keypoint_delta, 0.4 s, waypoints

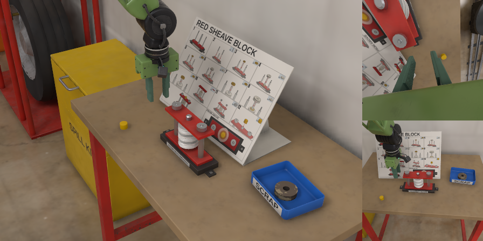R -61 719 1154, 1 100 1, -88 1 -47, 37. Base. Camera 857, 0 57 82, 100 -1 0

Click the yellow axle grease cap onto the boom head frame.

R389598548504501503496501499 B500500500
